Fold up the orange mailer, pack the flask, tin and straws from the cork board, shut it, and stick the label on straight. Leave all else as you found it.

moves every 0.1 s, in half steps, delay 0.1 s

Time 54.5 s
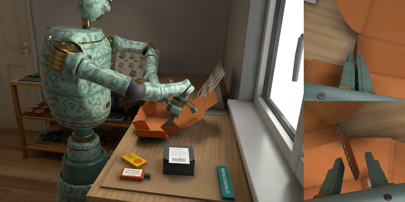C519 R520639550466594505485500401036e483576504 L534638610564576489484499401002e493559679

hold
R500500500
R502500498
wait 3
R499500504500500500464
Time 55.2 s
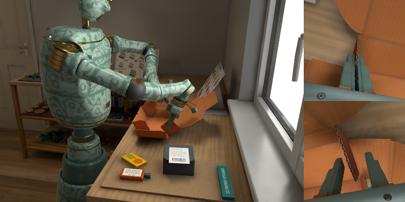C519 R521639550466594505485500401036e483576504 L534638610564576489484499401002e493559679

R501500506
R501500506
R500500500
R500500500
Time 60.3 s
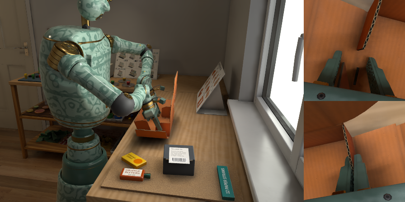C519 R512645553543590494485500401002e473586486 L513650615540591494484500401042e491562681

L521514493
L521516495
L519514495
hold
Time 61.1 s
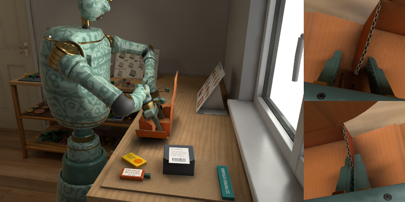C519 R512645553543590494485500401002e473586486 L518652614541591494484501401042e492563679

L498508498498500498460
L498508498501498496470
hold
L498510502499500496500
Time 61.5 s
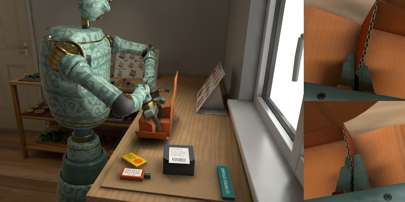C519 R512645553543590494485500401002e473586486 L518651613540591494484500401003e493563678

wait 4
R500500500
hold
hold
hold
R500500500500500500540
R500500500500500500540
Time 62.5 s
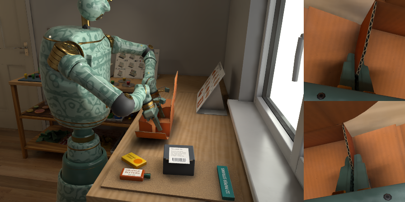C519 R512645553543590494485500401003e473586486 L518651612540591493484500401002e493563678

R500500500500500500534
hold
R488498502501500508500
R459496502504502527500
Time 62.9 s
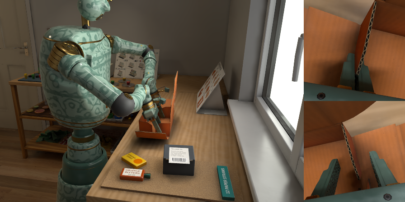C519 R511645553542590494485500401050e473586486 L518651612541591493484500401002e493563678

R444494510507502539500
R453496532505502537500
R471498550504500531500
R485500563505500525500 L499510504
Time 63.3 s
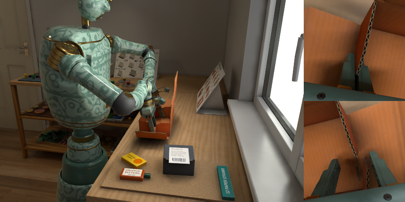C519 R501644557519598497484500401050e475585490 L518651612541591493484500401002e493563678

R487500565503500521500
R476498559502500516500
R465498548502500512500
R459500535503500508500
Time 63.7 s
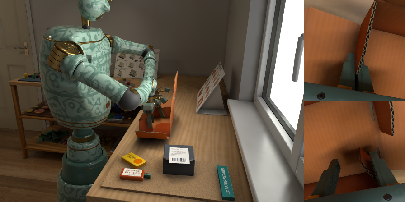C519 R496644571503600499484500401050e478585501 L518651613541591493484500401002e493563678

R473496516501500504500
R511484491500500498500
R539472469499500490500
R539462453498500484500
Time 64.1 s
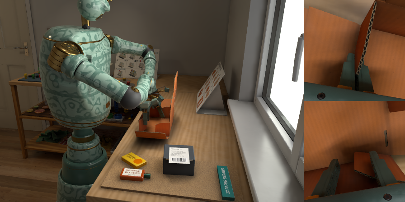C519 R496642571504600500484500401050e479583500 L518651613541591493484500401002e493563678

R530450444497500481500
R517442440497500481500
R509440433499500482500
R507444424504500486500
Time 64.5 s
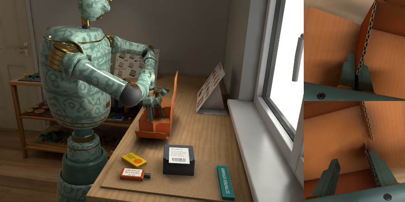C519 R501629557520598499484502401050e479575486 L518651613541591493484500401002e493563678

R504456416509500491500e459484403
R503470409513500494500e439498399
R501486407515502496500e423506398
R497508407514500498500
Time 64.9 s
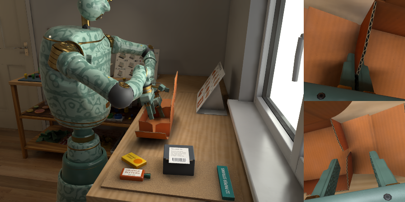C519 R501622538525596508484512402050e466573465 L518651613541591493484500401002e493563678

R495524406516500500500
R493530406518500501500
R493530408518500501500
R494530410516498500500
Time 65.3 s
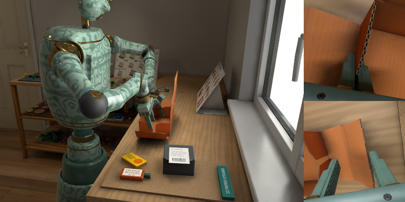C519 R500627517525595521484525404050e444574448 L518651613541591493484500401002e493563678

R495524423514498500500
R498512459
hold
hold
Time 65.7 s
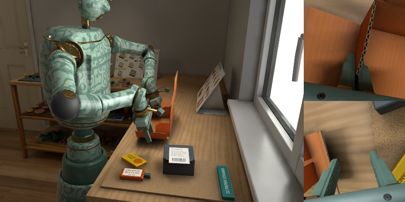C519 R499631507525593527485531406050e434571442 L518651613541591493484500401002e493563678

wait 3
R500500502
hold
R500500502
hold
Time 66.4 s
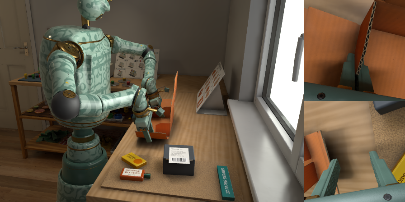C519 R499631507525593527485531406050e434571443 L518651613541591493484500401002e493563678

hold
R504532515510500501500
R506564529520500501500
R507570537522498499500
R506556541519498497500
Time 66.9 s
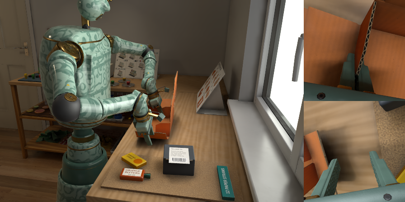C519 R500639511524590535485540409050e434577445 L518651613541591493484500401002e493563678

R508524546512500498500
R507494547
R507476547506500501500
R507468549510500499500
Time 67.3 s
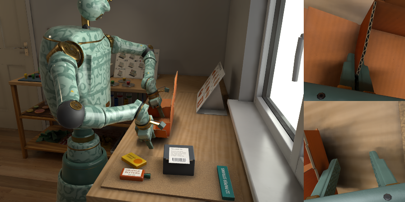C519 R502642522525586543486548413050e437582449 L518651613541591493484500401002e493563678

R509462552514500498500
R509460552516498498500
R508466556514498500500
R508476560510500499500
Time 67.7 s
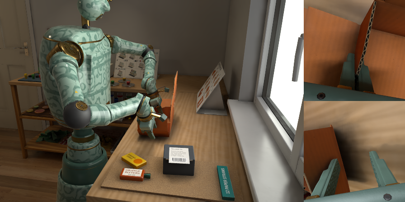C519 R504634533526581553487557419050e442583451 L518651613541591493484500401002e492563678

R510490562510500499500
R510500562508498499500
R508504558506498501500
R508504556506500501500
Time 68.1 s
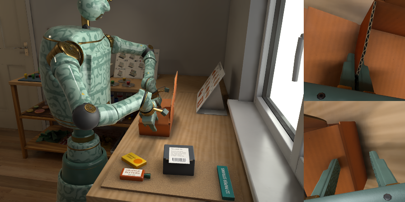C519 R506633547525578558488562422051e448588458 L518651613541591493484500401002e493563678

R507504553504500499500
R506502547504500499500
R504500531
hold
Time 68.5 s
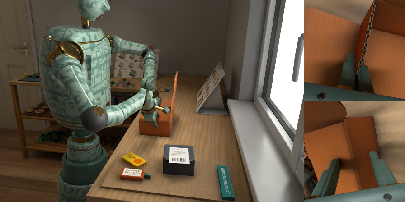C519 R507633555526575560488564425050e451592464 L518651613541591493484500401002e493563678

hold
hold
R503524505478504499500
R507544507456508496500
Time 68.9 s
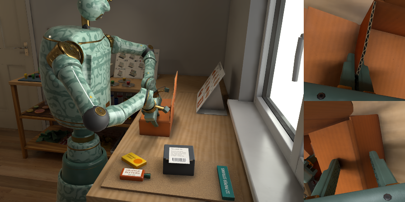C519 R507635556527579555487560421051e453592466 L518651613541591493484500401002e493563678

R509546505447508491500
R510540501443508490500
R509538495443508490500
R508536489445506490500
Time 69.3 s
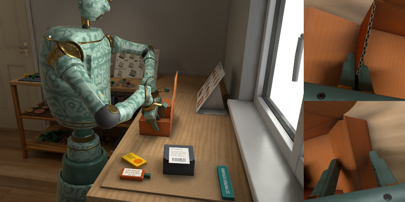C519 R509642557534591524485530406051e463594480 L518651613541591494484500401002e493563678

R503532480450502495500
R499526476460500500500
R498516484478500501500
R501506494492500501500
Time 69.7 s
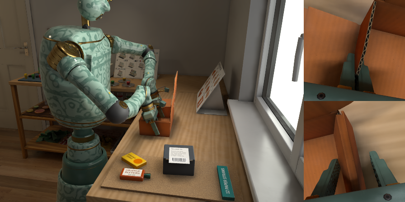C519 R509649553537593493485498401051e467594489 L518651613541591494484500401002e493563678

hold
R500500500
R500500500500500500460
R500500500500500500460
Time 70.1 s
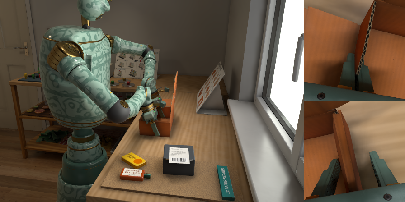C519 R509649553536593491485497401051e468594489 L518651613541591493484500401002e493563678

R500500498500500500460
R501500496498500500484
hold
hold
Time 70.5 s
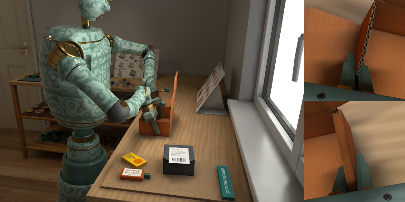C519 R509649553536593493485498401009e467594489 L518651612541591493484499401002e492563678

hold
hold
hold
hold
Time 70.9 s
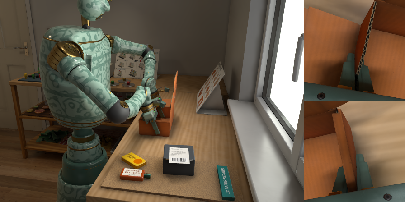C519 R509649553536593493485498401008e467594489 L518651612541591493484499401002e492563678

R503502496498502500500
R503502496504502499500
R503502496512500498500e493496477
R500498498519500497500
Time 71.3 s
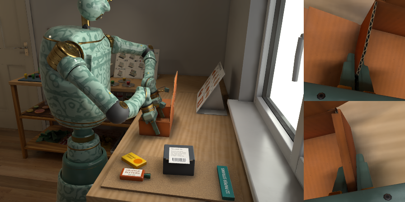C519 R509650553537593495484501401009e467594487 L518651612541591493484500401002e493563678

R500498498525500497500
R500498500518500499500
R500498500506498499500
R500498500500498500500
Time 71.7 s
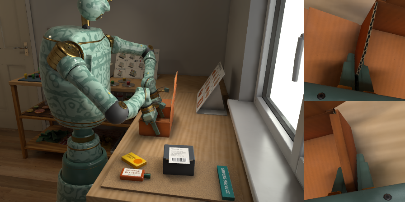C519 R509650553537593495484501401009e467594487 L518651612541591493484500401002e493563678

R500498502500500500500
R500498502500500500500
hold
hold
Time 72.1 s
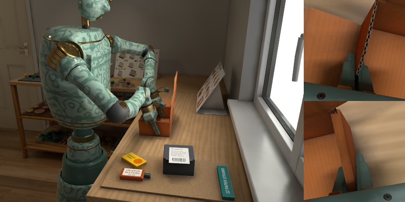C519 R509649553537593494484500401008e467594487 L518651612541591493484500401002e493563678

hold
R500506502500500500507
R500510502
R500514500
R500520500
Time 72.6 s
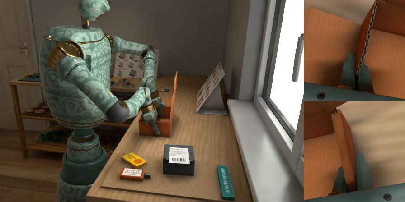C519 R509650553537593494485500401009e467594488 L518651612541591493484500401002e493563678

R500526500
R500528500500500500507
R500528500
hold
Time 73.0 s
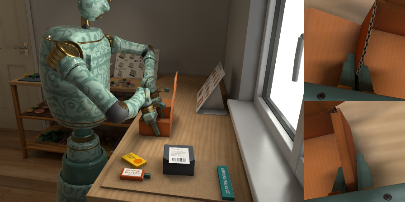C519 R509650553537593494485500401009e467595488 L518651612541591493484500401002e493563678

hold
hold
hold
R500528500500500500500
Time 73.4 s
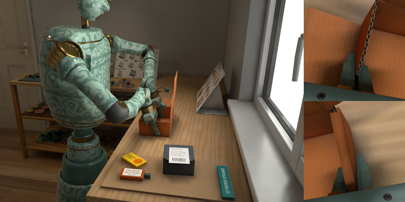C519 R509651553537593494485500401010e467595488 L518651612541591493484500401002e493563678

R500530500
hold
R502528500
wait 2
L504502501500500500500
hold
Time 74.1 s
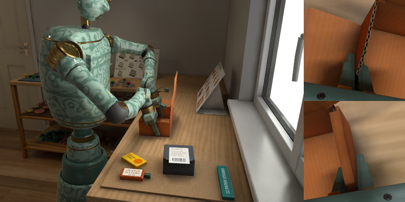C519 R509651553536593494485500401009e467595488 L518651612541591493484500401002e493563678

hold
hold
L502502500
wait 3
L502502500500500500540
L504502501500500500540
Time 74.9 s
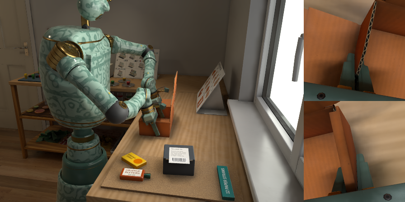C519 R509651553536593494485500401009e467595488 L518651612541591493483500401010e493563678

L504502503500500500540
hold
L502502500
hold
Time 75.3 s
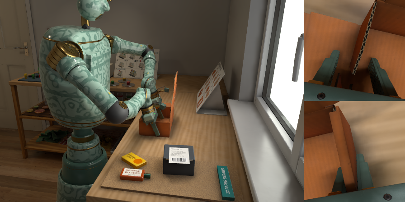C519 R509651553536593494485500401009e467595488 L518651612541591493483500401050e493563678

R502524500 L500496500500498502500
R502514500 L491476505502498512500
R502502500 L481458503505498525500
R502500500 L467468489505500535500
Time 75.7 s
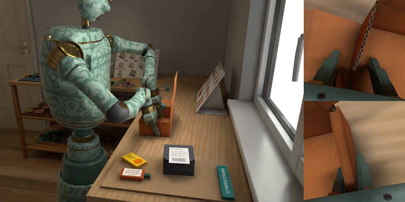C519 R509651553536593495485500401009e467595488 L516647613533594495485500401050e493559679

R502498500 L459484472505500539500
L464494453504500531500
L468498439503500523500
L461500444503500519500
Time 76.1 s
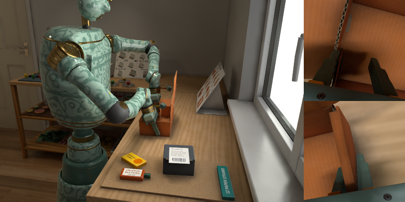C519 R509651553536593495485500401009e467595488 L508645604510599498484500401050e500556669

L451500459504500517500
L447500474502500512500e515498468
L459498488501500508500
L500490502498500500500
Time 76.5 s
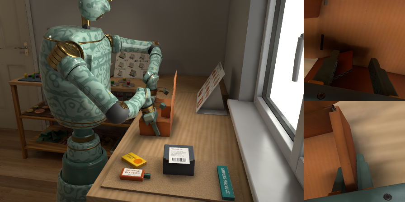C519 R509651553536593495485500401009e467595488 L498644598501600500484501401050e503556662

L535480513497500492500
L547468525498500488500
L544460534498500484500
L534452545499500482500
